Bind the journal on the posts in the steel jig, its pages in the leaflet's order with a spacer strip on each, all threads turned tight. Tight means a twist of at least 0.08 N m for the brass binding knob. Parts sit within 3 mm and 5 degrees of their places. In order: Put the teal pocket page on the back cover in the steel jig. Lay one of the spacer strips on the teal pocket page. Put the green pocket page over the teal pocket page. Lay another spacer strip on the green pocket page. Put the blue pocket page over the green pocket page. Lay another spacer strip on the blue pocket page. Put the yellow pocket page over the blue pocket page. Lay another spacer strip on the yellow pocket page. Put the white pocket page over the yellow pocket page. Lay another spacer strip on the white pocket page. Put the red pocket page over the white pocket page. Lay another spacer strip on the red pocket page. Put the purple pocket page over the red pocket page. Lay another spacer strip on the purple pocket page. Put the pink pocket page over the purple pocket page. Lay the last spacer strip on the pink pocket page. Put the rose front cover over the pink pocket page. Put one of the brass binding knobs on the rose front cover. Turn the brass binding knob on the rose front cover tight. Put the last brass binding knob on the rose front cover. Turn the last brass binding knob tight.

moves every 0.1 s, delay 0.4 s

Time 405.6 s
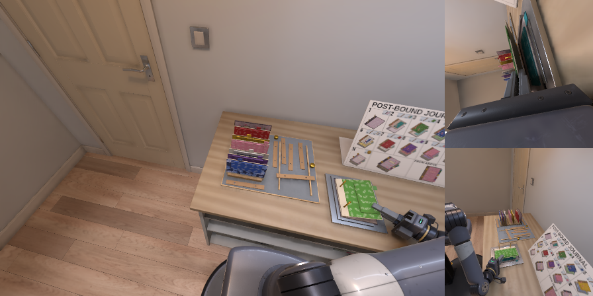C551 R642669323434519573523597495005e632589270

hold
hold
hold
R510499497
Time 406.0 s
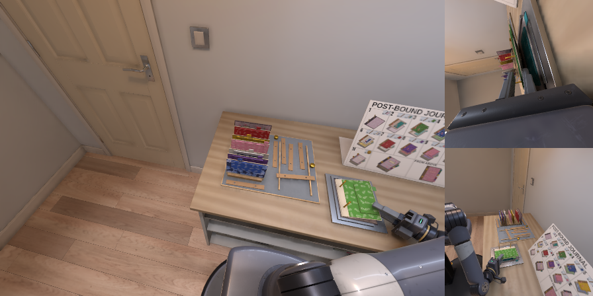C551 R642669323434519573523597495028e632589270

R521498495
R525497494
R523494495499501500508
R513485499494504498500
R501474504490506497500
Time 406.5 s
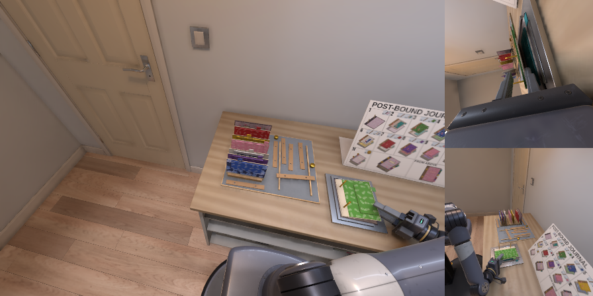C551 R644669322434519573523597495028e633590270

R491468507486508496500
R485469509485509496500
R481474511485509496500
R478481513484509496500
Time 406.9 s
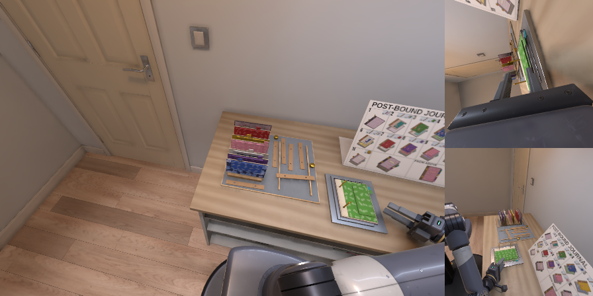C551 R653664321437525574524596489036e631585268

R474487514484509496500
R472493515484509496500
R470498516484509496500
R470502516485509496500
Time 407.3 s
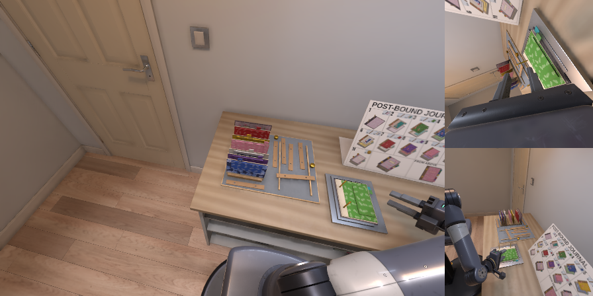C551 R647652325449545574526589464036e618561270

R468504517485509496500
R468504517484509496500
R469504516484509496500
R468503516485509495500
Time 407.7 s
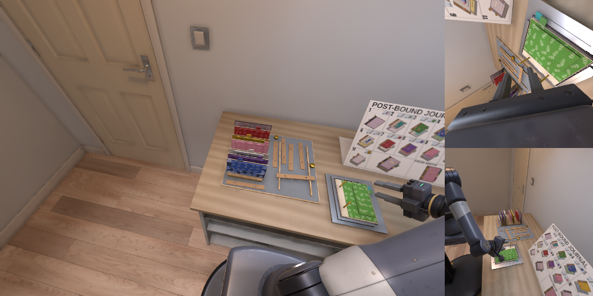C551 R634650332463565566525576440036e603547275

R467503516485509496500
R468504515484509497500
R468504515484510496500
R469503515485510496500
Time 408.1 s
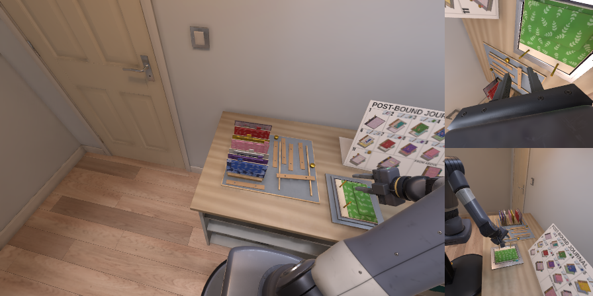C551 R620652340476581553519557420036e587538280

R468504516485509496500
R467507516485509496500
R465514516484510496500
R467522515485510497500
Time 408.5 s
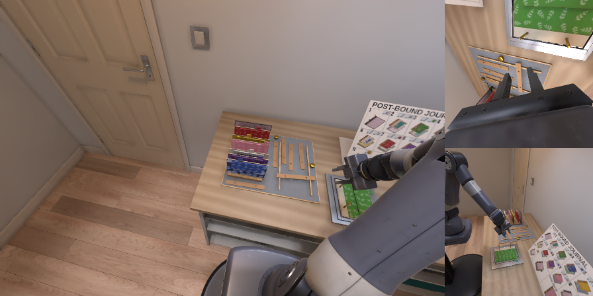C551 R608654345486592537511538408036e578535285

R472529513489508498500
R478531510492505498500
R485525506495503499500
R490517504497502499500
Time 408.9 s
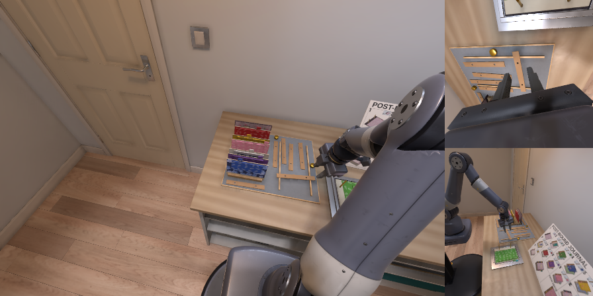C551 R594658352496599515500515401036e569537294

R496508502
hold
hold
R500499498
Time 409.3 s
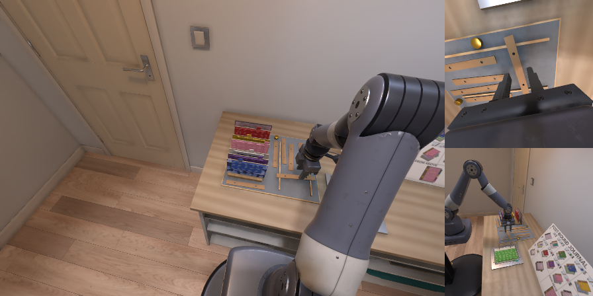C551 R583670357500600501491501400036e566545307

hold
hold
hold
hold
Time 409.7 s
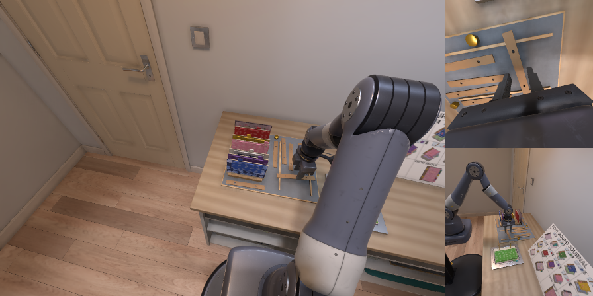C551 R582672358501600500491500400036e566546309

hold
hold
R501499499
hold
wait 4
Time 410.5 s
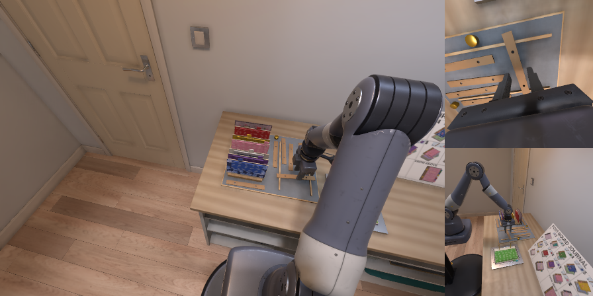C551 R582672357501600500491500400036e566546309

hold
R500506499500501501500
R499512499
R499512500
R500508500
R500505499
hold
R500500499
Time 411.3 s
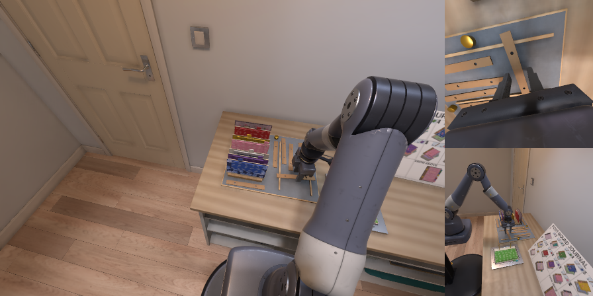C551 R582676357500600500490500401036e567548311

R500499499500500500464
hold
hold
hold
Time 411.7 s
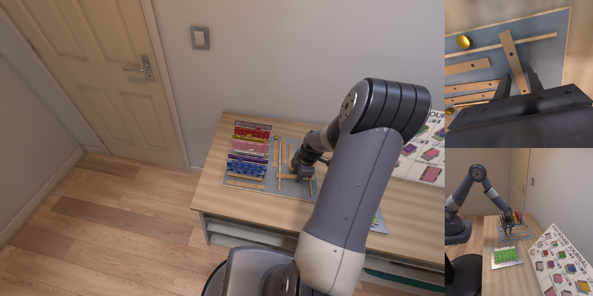C551 R582678357500600500490500401036e567549312

hold
hold
hold
hold
